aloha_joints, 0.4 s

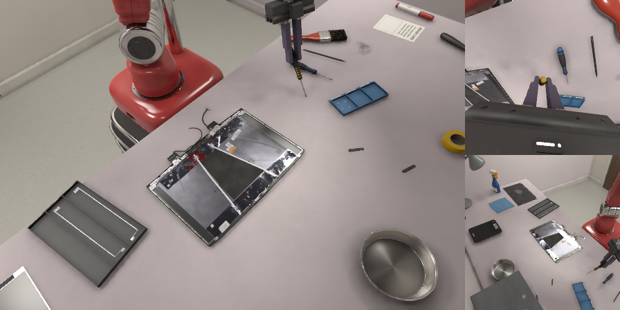R joints -49 4 124 -23 49 86, 367 274 89, 29 -12 -95, 39 92 0, 18. Camera 798 -412 720, -43 39 -82, 74 67 -6
[-0.851, 0.066, 2.166, -0.402, 0.847, 1.509, 0.14]

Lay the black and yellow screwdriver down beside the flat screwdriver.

[-0.782, 0.150, 2.176, -0.120, 0.786, 1.264, 0.14]
